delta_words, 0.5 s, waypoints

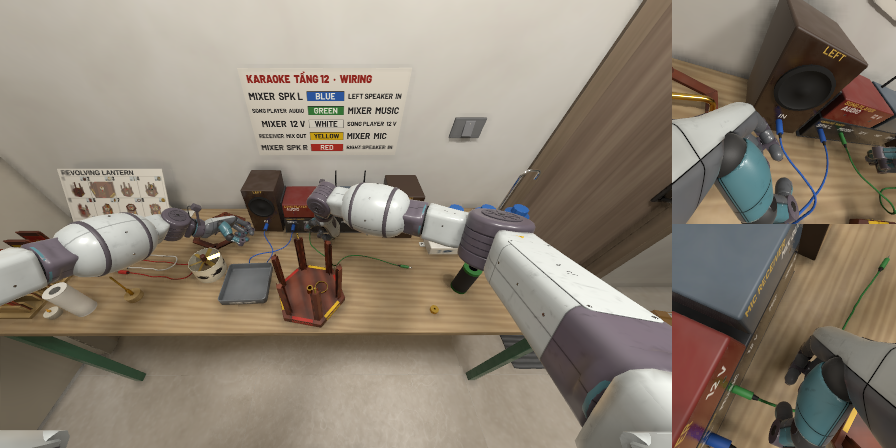R -86 671 612, -63 75 21, 77 64 0, 15, tips 24 33 133, 26 83 135, 9 54 93. L -330 653 578, 81 54 -21, -1 -35 -94, 15, tips 24 -33 133, 26 -83 135, 9 -55 93. Base. Head 0 45. Camera 743, 0 71 71, 100 0 0

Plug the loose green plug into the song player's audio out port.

R right 81 up 63 near 18 tipaway 6 ccw 6 tipright 4 close 1t500500500i500500500m500500500 L right 23 up 99 near 1 tipaway 1 tipleft 2t500500499i500500500m500500500 B500500500 E500500
